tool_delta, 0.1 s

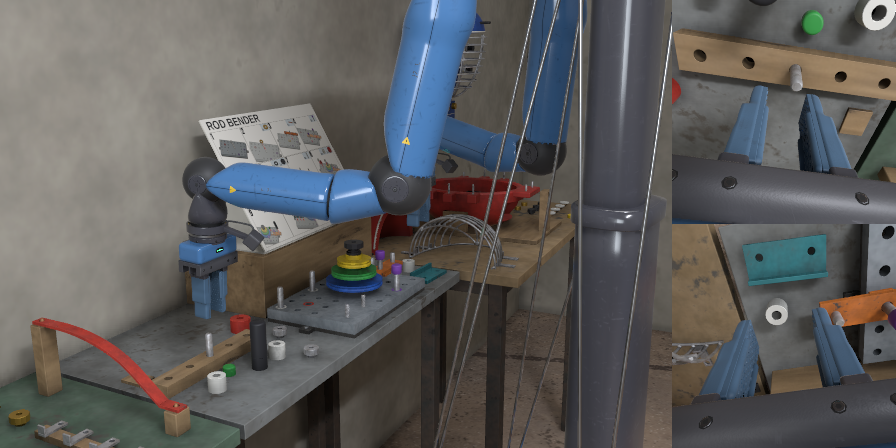R 182 409 1737, 0 100 0, -51 0 -86, 46. L -226 439 1241, -3 100 3, -54 1 -84, 28. Base. Camera 546, -1 23 97, 100 2 0

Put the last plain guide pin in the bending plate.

R500500500 L501511503499505496500 B500500500
